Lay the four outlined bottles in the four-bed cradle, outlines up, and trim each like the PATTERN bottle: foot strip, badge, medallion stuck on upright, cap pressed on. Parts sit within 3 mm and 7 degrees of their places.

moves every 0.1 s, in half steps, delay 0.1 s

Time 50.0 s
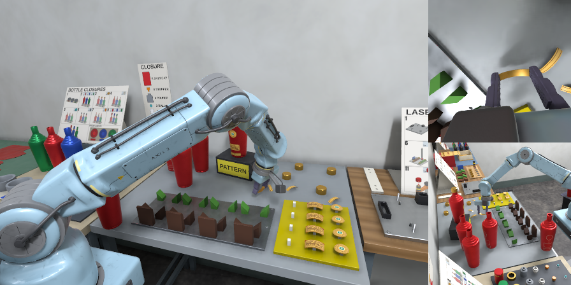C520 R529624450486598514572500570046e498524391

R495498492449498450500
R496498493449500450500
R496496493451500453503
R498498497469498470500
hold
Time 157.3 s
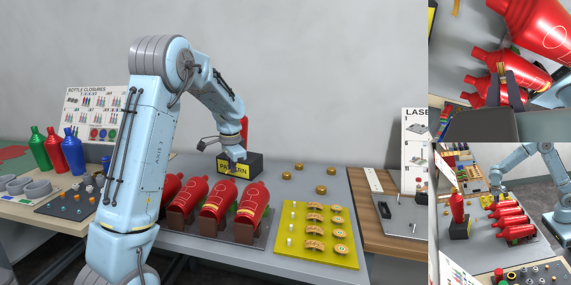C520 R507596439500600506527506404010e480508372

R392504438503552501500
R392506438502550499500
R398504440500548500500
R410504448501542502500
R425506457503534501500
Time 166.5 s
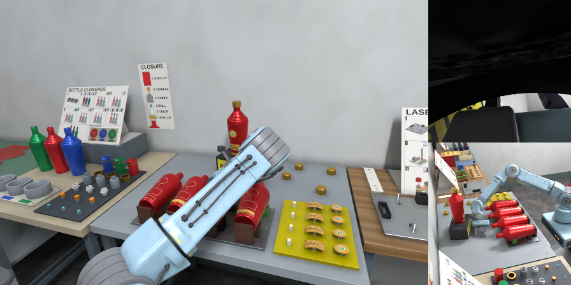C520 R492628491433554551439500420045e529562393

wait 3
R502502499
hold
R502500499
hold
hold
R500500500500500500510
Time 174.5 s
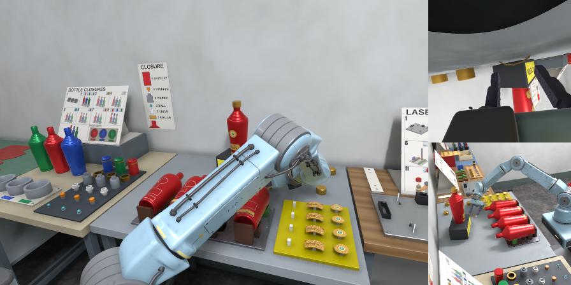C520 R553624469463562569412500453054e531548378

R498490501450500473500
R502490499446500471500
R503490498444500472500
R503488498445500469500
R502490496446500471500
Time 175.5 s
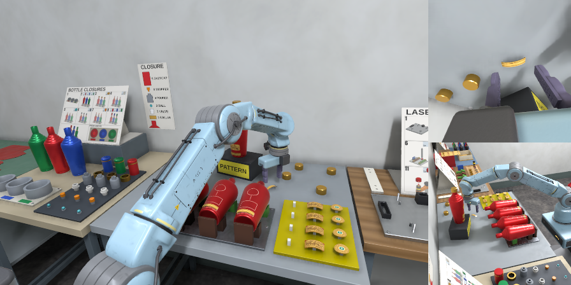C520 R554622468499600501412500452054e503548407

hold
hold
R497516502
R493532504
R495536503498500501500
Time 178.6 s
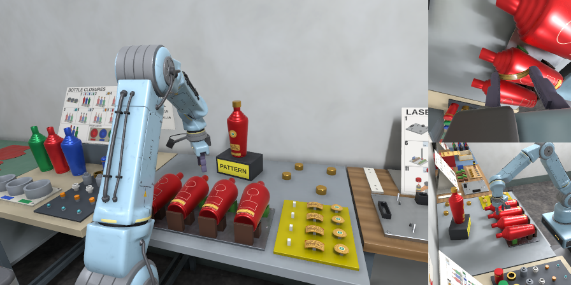C520 R480597454504600501534500406046e469511383

R383502435499430498500
R382504433502432499500
R384504434502434499500
R396504441500440500500
R415506452500450500500
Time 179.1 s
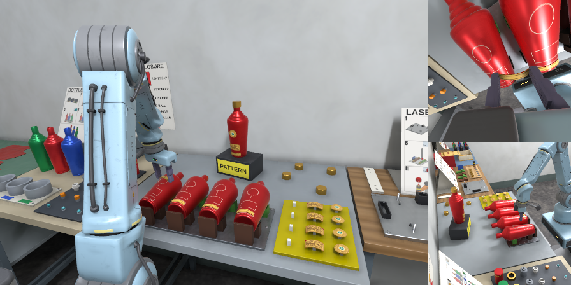C520 R445598435503600505587500450046e457502365

R445518469500466500500
R471526485500482500500
R490520495
hold
hold
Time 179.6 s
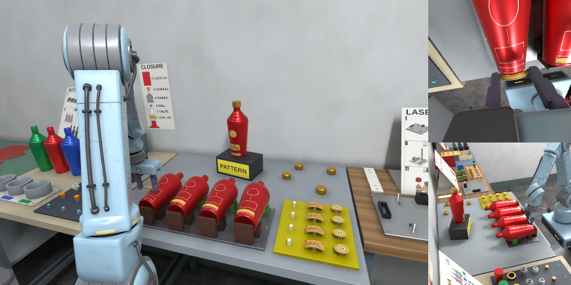C520 R437602430503600506594500466046e455502365

hold
hold
R498512497500498500500
R495524492501498502500
R496528490501498502500
R498526494
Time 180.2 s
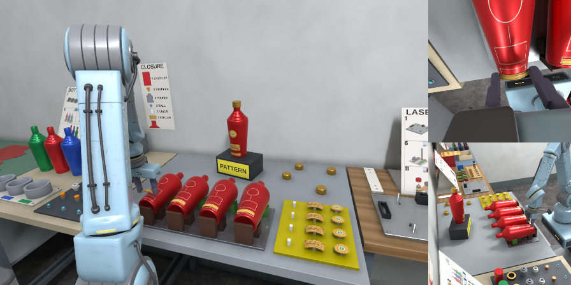C520 R437606429502600506594500467046e455502367

R499518498
R500510500
R500506500
R500504500500500500510
R500500500500498500508
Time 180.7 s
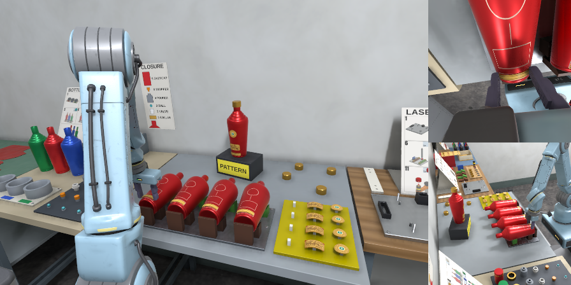C520 R437609428502600506594500467049e455503368

hold
hold
R500498500
R497482499
R501468497
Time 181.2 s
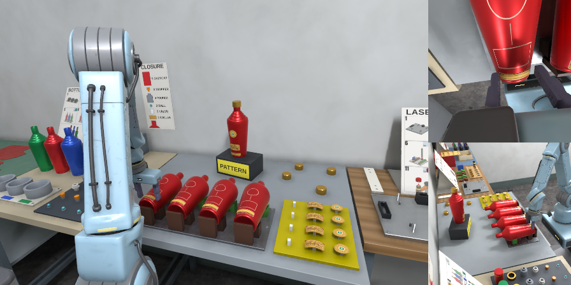C520 R436608428502600506595500468054e455502367

R526476488
R548492482
R536506486
R512514497
R501518502
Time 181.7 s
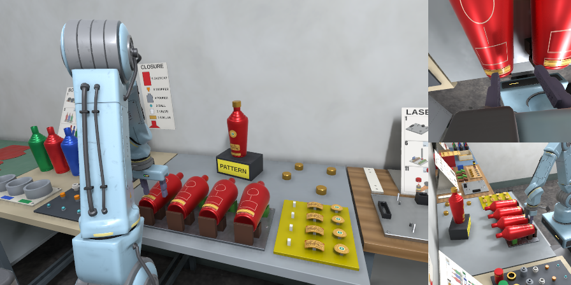C520 R443606426502600506595501468054e457501362

R500516500
R500510500
hold
hold
R502490499
R508472495
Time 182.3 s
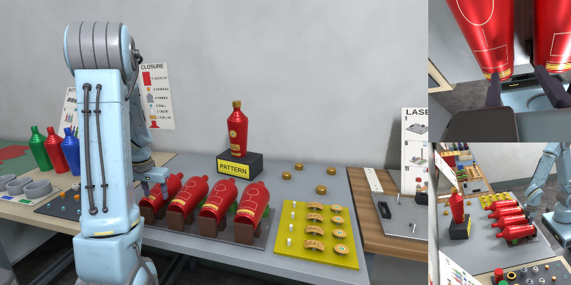C520 R443607426502600507595501468054e457501364

R536470486498502501500
R567484483
R596494479498500501500
R612498474
R619500471497500499500
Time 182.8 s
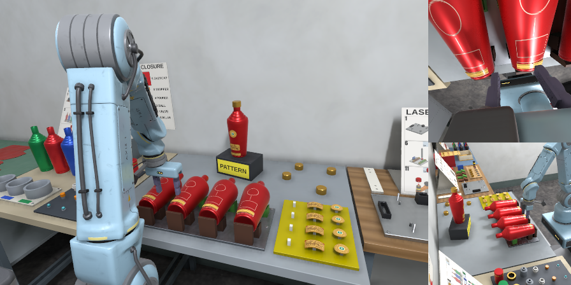C520 R460602422501600506594501467054e460499355

R624500471497502499500
R625500473498502501500
R624500471
R622500472497500499500
R622500472e549510507
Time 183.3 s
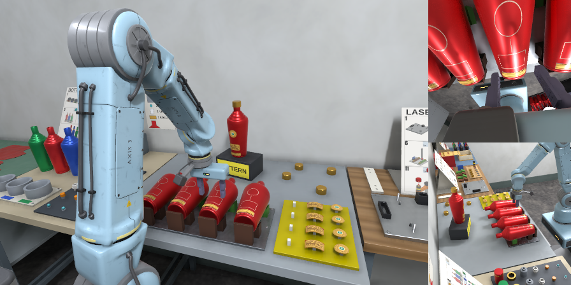C520 R494602414500600504594501467054e469500354

R623502474497502499500
R624504471
R622512472497500499500
R620520473
R617528475498502501500
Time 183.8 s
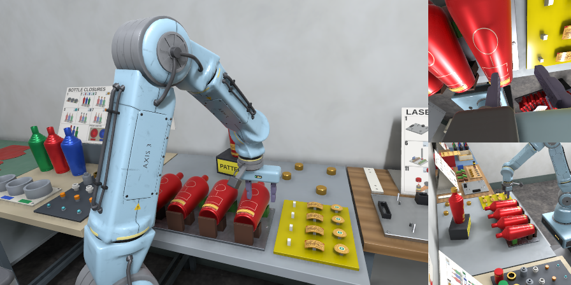C520 R525603407500600502594500466054e482503357

R613534473498502501500
R604538477
R584536482499500498500
R552536488
R525534494
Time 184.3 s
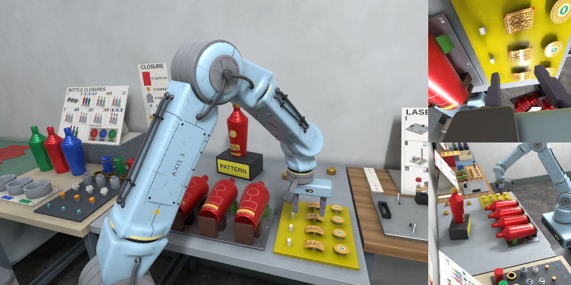C520 R554612400500600500594501466054e502513362

R509522499
hold
hold
hold
hold
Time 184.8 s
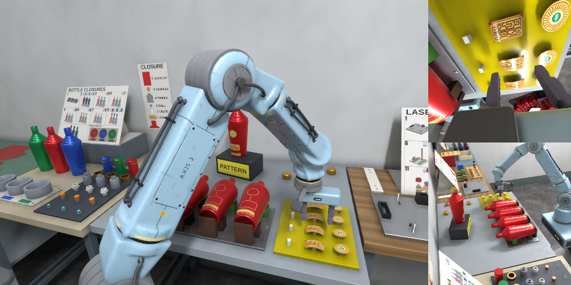C520 R558617400500600500594500466054e505515363

hold
R497516499
R497532499502500499500
R498536501
R498528501502502499500
R502522499
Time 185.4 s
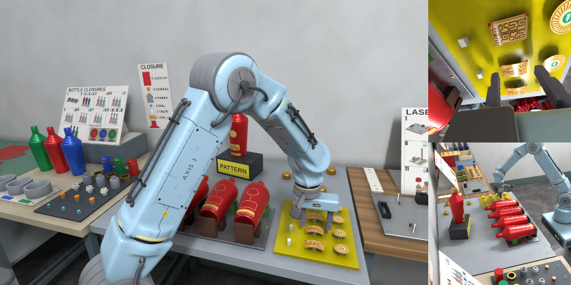C520 R557623400501600501594500465054e508517364

R503514498500500500487
hold
hold
R500500500
hold
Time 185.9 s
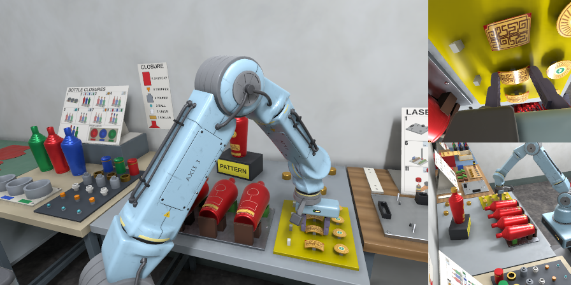C520 R558626400501600501594500465045e509518365

hold
R500500500500500500490
hold
hold
hold
R500496500
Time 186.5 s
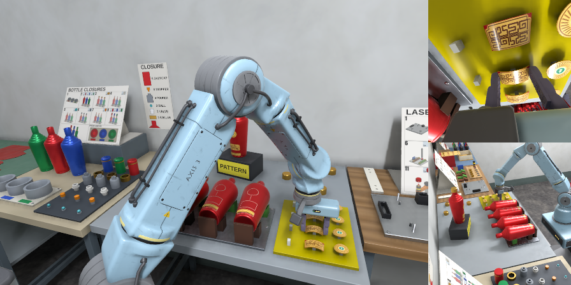C520 R558626400501600501594500465045e509518365

R498478501
R492456503
R466446510502500499500
R436448519503500498500
R410448526504500500500
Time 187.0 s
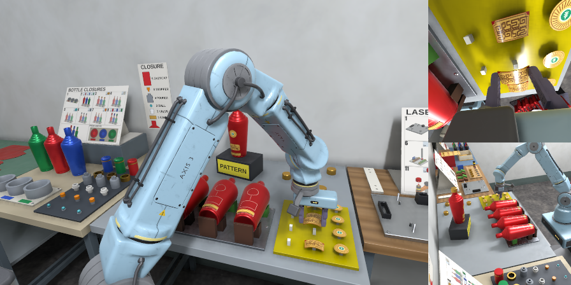C520 R552617401501600502594499465045e500512362

R395446529504500500500
R389448530504500500500
R392450531504500500500
R407456529504500500500
R424466522
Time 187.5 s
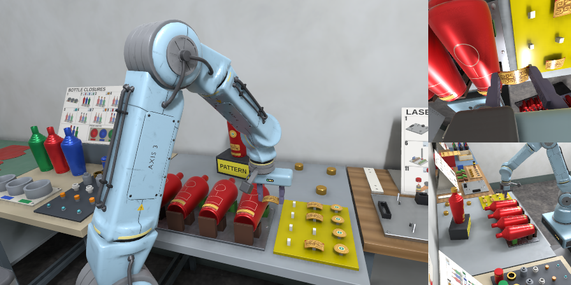C520 R527604408503600506594500465045e482503357

R450490515
R474512507
R490516504501500502500
hold
R500500500
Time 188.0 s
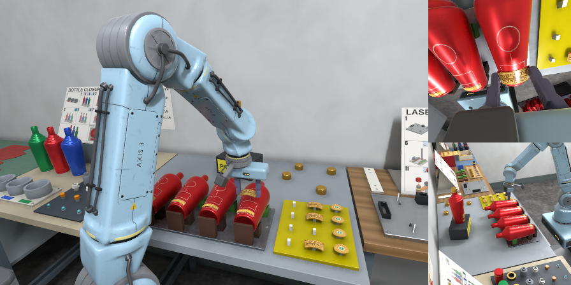C520 R515602412502600508594500465045e475501355

hold
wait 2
R497510492502498499500
R496522486502496499500
R496528486
R497528492
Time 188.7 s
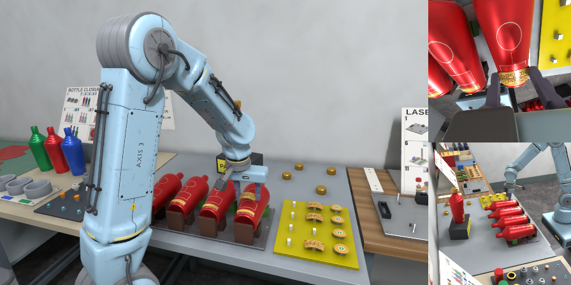C520 R514604410503600509594500466045e475501355

R500520496
R500510500
R500504500
R500502500500498500510
R500502500500498500508
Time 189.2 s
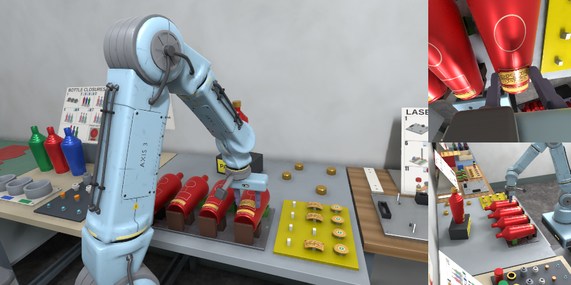C520 R514608409503600509594500467045e477502356

hold
hold
R500496500
R497482499
R501470497
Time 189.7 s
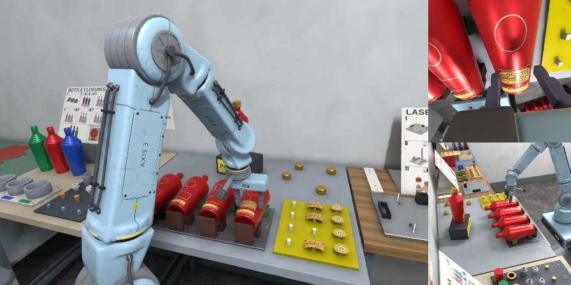C520 R514608409503600509594500467053e477502356

R525476487
R548492482
R536506486
R512514497
R501516502
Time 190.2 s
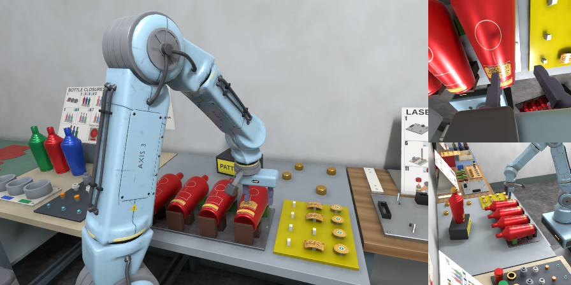C520 R520605406503600509594500467053e478502355

R501516502
R500510500
hold
hold
R502490496
R511474488498502501500
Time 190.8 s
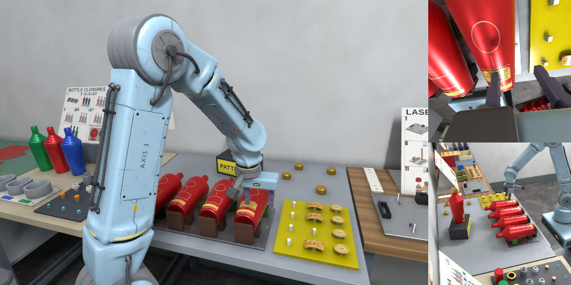C520 R521606406503600509594500467053e478502355

R537484472497502499500
R564510459496502500500
R586530445494502502500
R601536436491502501500
R598536438491502501500
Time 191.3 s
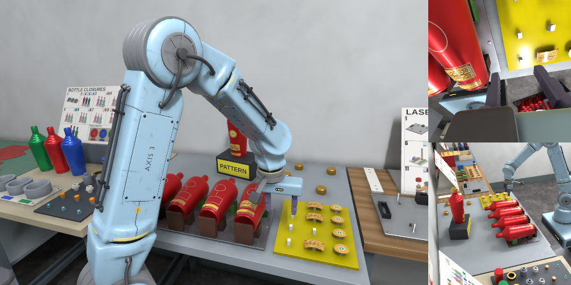C520 R536608396502600505594500466053e484503354

R584534446494502502500e565526499
R553534464
R527534483
R507522496499502498500
hold
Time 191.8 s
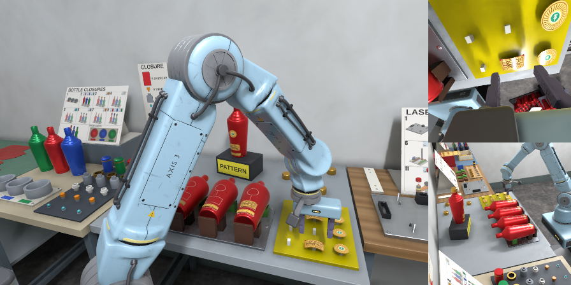C520 R552617386501600501593499464053e500510356

hold
R500500500
R500504500
R500516500501498502500
R500530500501496502500
R500534500
